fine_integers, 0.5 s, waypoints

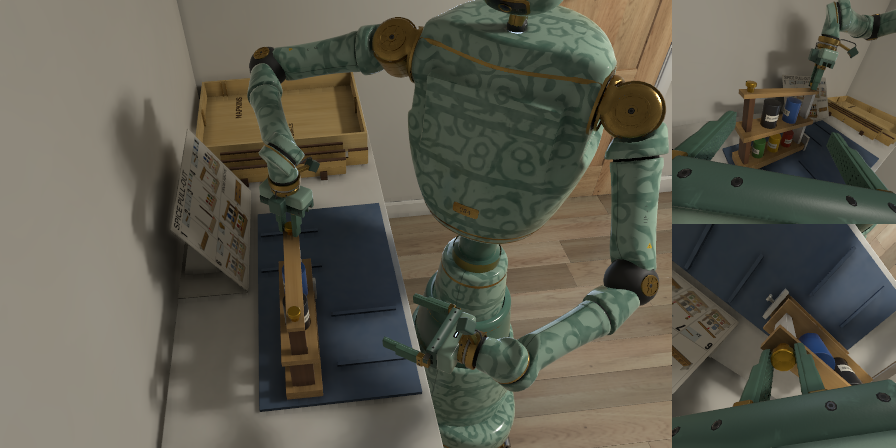R 350 -334 310, 2 0 -100, -7 100 0, 26. L 455 20 330, 0 -99 -11, -100 0 -1, 110. Base. Camera 1071 305 1250, -58 -41 -70, -55 84 -3
35031,-33444,30970,-1075,31180,-4,2636,45480,1956,33023,12874,-12914,11617,11000,0,0,0

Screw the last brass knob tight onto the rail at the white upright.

34911,-33543,30919,15343,27103,-84,49,45456,1973,33034,12872,-12917,11620,11000,0,2,1
